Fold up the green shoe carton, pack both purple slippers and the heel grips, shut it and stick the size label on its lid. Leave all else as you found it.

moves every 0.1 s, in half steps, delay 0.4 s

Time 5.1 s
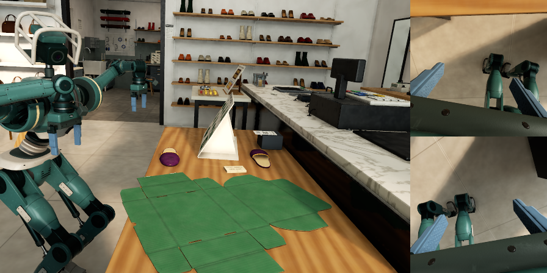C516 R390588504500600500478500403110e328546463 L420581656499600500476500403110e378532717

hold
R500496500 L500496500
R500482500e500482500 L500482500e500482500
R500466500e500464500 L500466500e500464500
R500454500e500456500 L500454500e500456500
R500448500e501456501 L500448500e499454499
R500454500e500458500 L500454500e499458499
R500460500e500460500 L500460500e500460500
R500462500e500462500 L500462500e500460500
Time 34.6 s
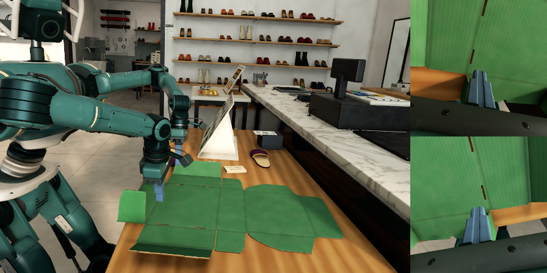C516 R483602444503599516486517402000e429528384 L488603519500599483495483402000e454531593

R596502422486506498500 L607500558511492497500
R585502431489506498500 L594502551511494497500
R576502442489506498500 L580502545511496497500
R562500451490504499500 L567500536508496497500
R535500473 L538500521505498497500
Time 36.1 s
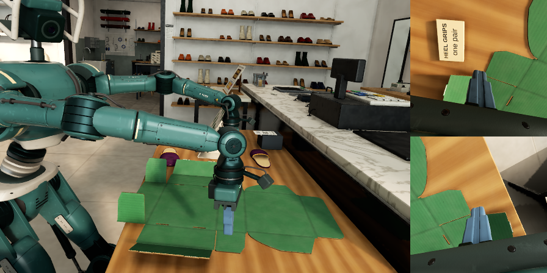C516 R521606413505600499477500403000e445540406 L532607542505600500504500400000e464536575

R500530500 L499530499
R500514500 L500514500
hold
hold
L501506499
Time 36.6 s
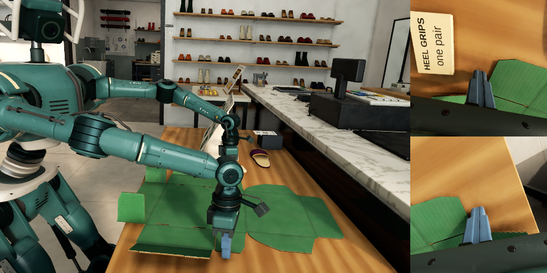C516 R522622415505600499477500403000e446549410 L532623541505600500504500400000e465545572

L501508499
R500510500 L501510499
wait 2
R500508506 L502508491
R501506514 L501506484
R503504521 L500504476
R503502527 L499502477
L499502486
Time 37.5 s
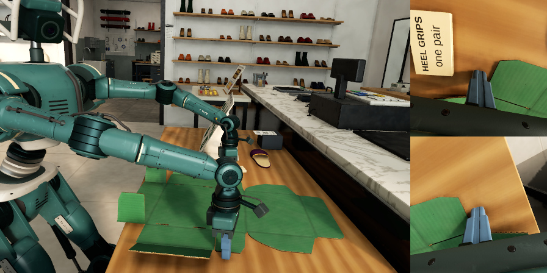C516 R522622415505600499476500403000e446549410 L532623541505600500504500400000e465545571

R501502511
hold
hold
R500502508
R500500508 L500500494
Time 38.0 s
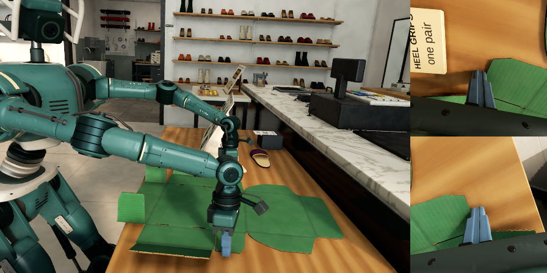C516 R522622418505600498476499403000e447549411 L532623538505600501504501400000e466545570

R500494508 L500494492
R501486511 L500484492
R501476514504500498500e500476494 L501474487496500499500
R501468517505500497500 L499470483
R501462523 L497464479496500499500
R503460527 L499460475
R503460532500500503500 L498458469499500501500
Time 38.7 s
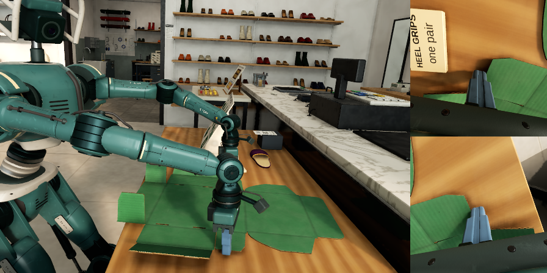C516 R522619418505600498476499403000e446546410 L532620538505600501504500400000e466543571

R505462537496500504500 L498460463503500503500
R505468539495498506500 L496468462507500504500
R505476537495498506500 L497476465506500505500
R502500513507500498500 L499500489494500500500
R498524485521500489500 L502526518480502493500
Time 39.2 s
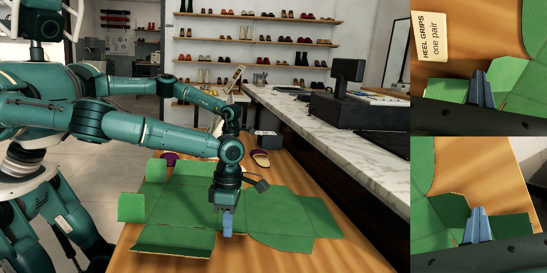C516 R522608422504600496476497403000e447540412 L532609534505600502505502400000e466537569

R495548461527500484500 L505550542471500490500
R495562455529500483500 L504562549467500489500
R495562463529502483500 L502562540470500489500
R496552480525502484500 L501554523475498489500
R500530506514500491500 L500532494485498492500
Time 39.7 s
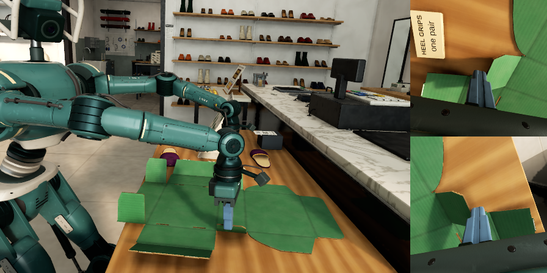C516 R522610421509599505477507403000e445540405 L532611535508599493505493400000e464539575

R503508521507500495500 L497510479493500496500
R504490525511502494500 L499490475490500496500
R501478520516502491500 L500478479484498494500
R501468523518502489500 L499468477480496493500
R502460531516502491500 L497462470481498494500
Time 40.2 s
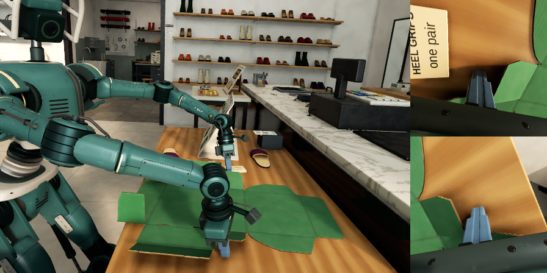C516 R522621418520595522478526406000e439548395 L532622538516595474504473404000e460547585

R504460541511502494500 L495460461487500496500
R505462545 L496462456494500497500
R504466544496500502500 L499464456503500500500
R504470544492498506500 L497470455510500504500e522470466
R505480545492498506500 L496480453512500505500
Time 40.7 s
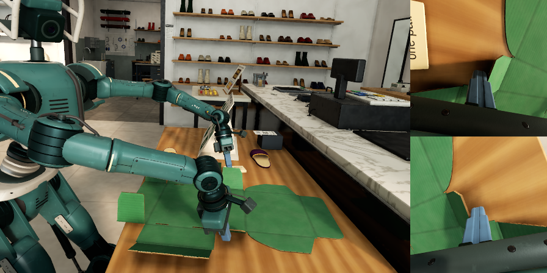C516 R523612426529589534479541411000e435546390 L532613530521589460504459409000e457545589

R507492549492500503500 L496492448509502502500
R504504555495500503500e522488538 L494504447504502501500e510500477
R506512553e513494522 L496512448501500501500e515502462
R506520551e516508530 L497522449
R506530548 L497528449
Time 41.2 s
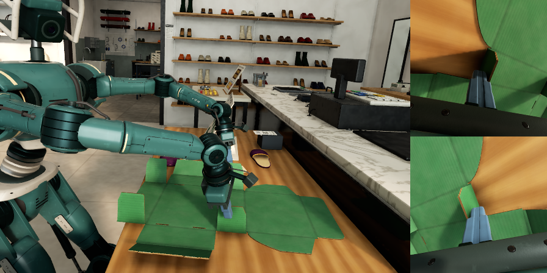C516 R524605439525592529478535409000e440540397 L531606517519592466504465406000e462540581

R504536544 L496536456
R502540537 L498542463
R502546528 L497546473
R503544521 L499544480
R501526511 L498526490
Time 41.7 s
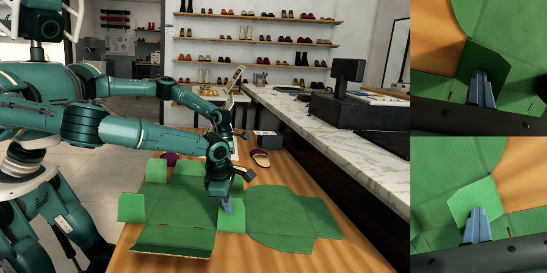C516 R525611452525593528478534409000e445543406 L529612504519593467504466406000e465543571

L498508496
L498508496
hold
hold
R490458505493498505540 L500450500497500500540
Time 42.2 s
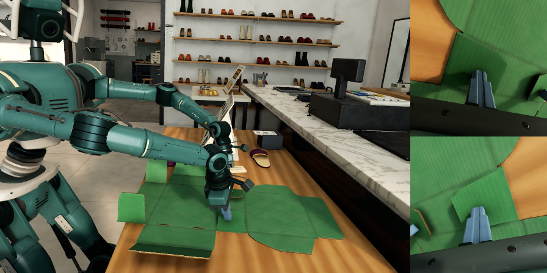C516 R526619457525593528478534409000e446547411 L529620499519593467504466406000e466547567

R478416510486496509540 L500396503494498500540
R456422525482494511540e500456500 L500388506489490506540e494444524
R433464548481490515540e505450521 L499420504487480518540
R423498562480488517540e508450536 L506458503485468529540
R413510573478486518540e510470546 L504482501479458538540
R407518577478486518540e510486552 L503494500478454542540
R413516570480486517540e510488557 L504494498478452542540
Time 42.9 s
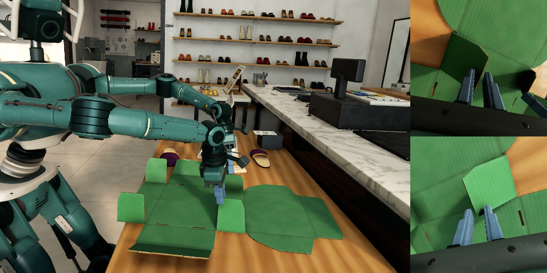C516 R516605463515597517480520404028e447535412 L529600500516591463514460409024e465537571

R446510543488492511540 L505492497478452542540
R482504514497498503540 L507492498478454542540
R500502500500500500537 L505492497480454541537
R501500499 L505492497480454541500
L508490500478454542500
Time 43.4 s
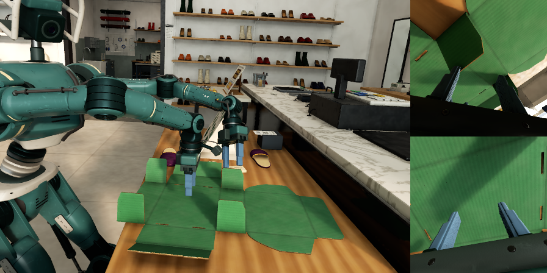C516 R495609481500600500490500400073e450530425 L530596500500585448566461436069e466540567

L510492498478454542500
L510490498480454541500
L511490499480452541500
L511490499478452542500
L511490499478454542500
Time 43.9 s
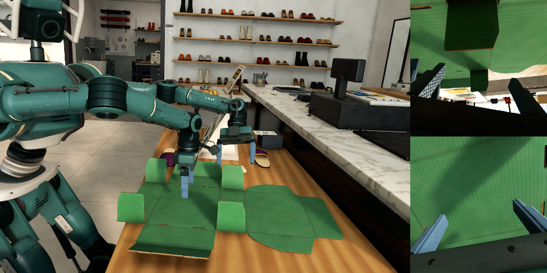C516 R494609481500600500490500400110e450530425 L533593499494572431597487478106e467545566

L513490501480454541500
L514490499478454542500
L513492501478452542500
L514492502480452541500
L514490502478454542500
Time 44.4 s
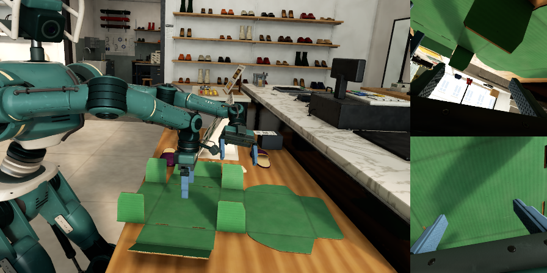C516 R494609481500600500490500400110e450530425 L536590499503556417594528521106e465549572

L514492502479458538500
L509496502487474523500
hold
hold
L500500497500500500500
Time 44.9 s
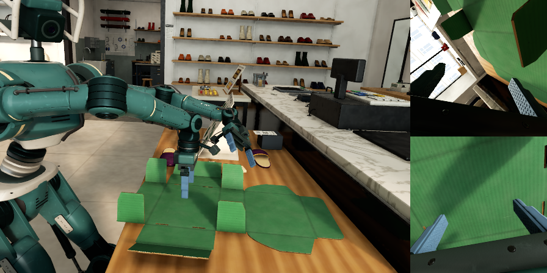C516 R494609481500600500490500400110e450530425 L540588500521543412558567546106e462551580

hold
L500500500
hold
hold
hold
L501500501
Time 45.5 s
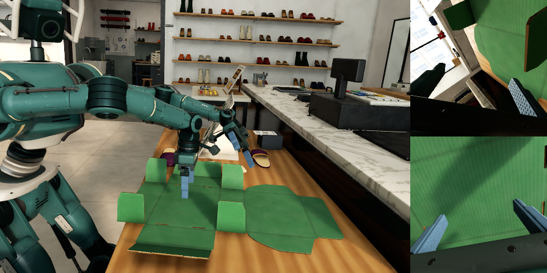C516 R494609481500600500490500400110e450530425 L540587500523542412554570547106e461551581

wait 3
R499542501 L499528499
R497578500 L500558497e502524486
R499578499 L503570497
R501552499 L498562496
R499526501 L487538499
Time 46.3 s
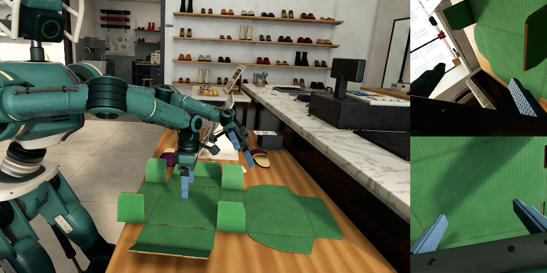C516 R494612481501600500490500400110e450532425 L540590500523542412554570547106e461552580

R499526499499500501500 L480514504501502499500
L473492506503510497500
L465480506501520496500
L451472510495526493500
L441466512491530492500
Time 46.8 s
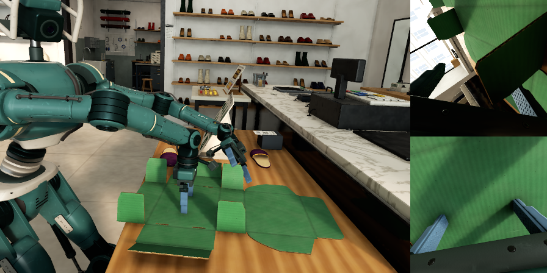C516 R494621481500600500490500401110e450538427 L538602499523542412555569547107e460558579

L443472513488530492500
L448480513487526494500
L451484513487522494500
L451486513486520495500
L452492511486516495500
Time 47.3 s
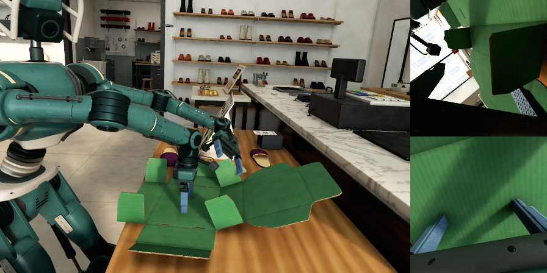C516 R494621481500600500490500401110e450538427 L526594502506536407571564529107e457557586

L454498510486512495500
L454500510486510495500
L452502508486508495500
L442508507486506495500
L435518509484504494500e461516538
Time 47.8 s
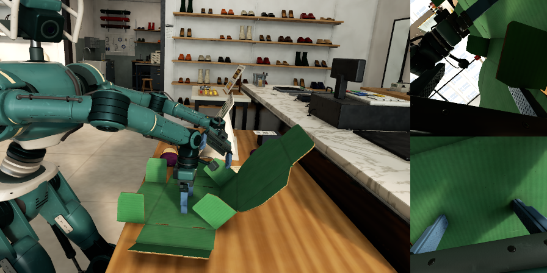C516 R494621481500600500490500401110e450538427 L513589506494523403579560509107e452561593

L441526509487504494500
L454528507491502495500
L472524502496502499500
L483520501
hold
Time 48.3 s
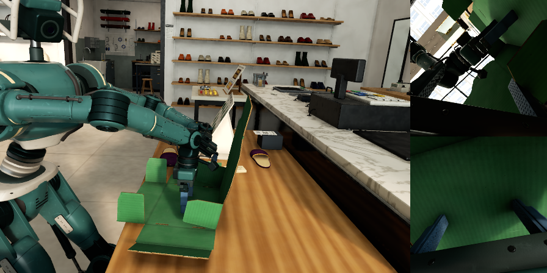C516 R494621481500600500490500401110e450538427 L498592509491510401585553498106e443565602

hold
hold
hold
R488478492494498495466
R476432484489496488500 L493516499
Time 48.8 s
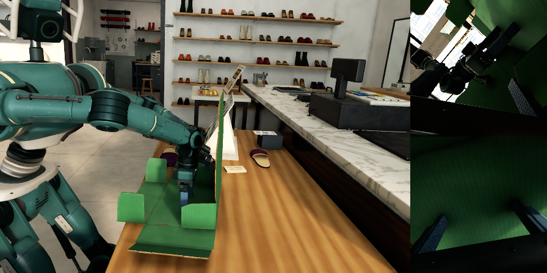C516 R494621481500600500490500401110e450538427 L495593509491508401587550497107e441566604

R468402476491498484500
R456410466491498484500e472406459
R441432450489496482500
R427454438488496481500
R419466428486496480500
R416474425485496481500
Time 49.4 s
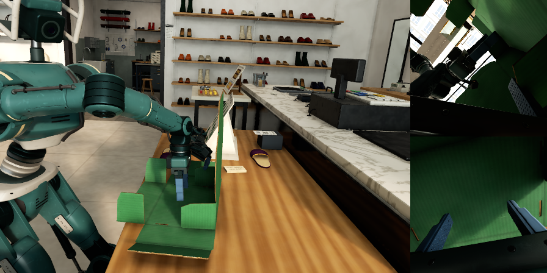C516 R488606477510599494492495400083e446521419 L495594509491508401587550496106e440567604

R418486424485496481500
R422500425485496478500
R446526446480494474500
R470550471477494469500
R487564488476494467500e565546593
